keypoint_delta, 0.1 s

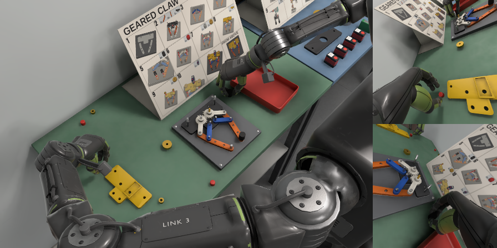R 142 895 746, 1 100 0, -100 1 9, 8, tips 16 35 124, 23 59 125, 5 58 125, -10 40 59, -21 40 54. L -233 880 476, 1 100 -1, -26 -1 -96, 22, tips 15 -28 124, 24 -65 125, 6 -66 125, -10 -40 66, -21 -39 60. Base. Camera 915, 0 82 57, 100 0 0

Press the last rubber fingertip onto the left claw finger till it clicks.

R500488499492500501508500500t500515495i498491497m500493496r500501498l500501499 L500500500499500496501500504t500500500i500500500m500500500r500500499l500500500 B500500500
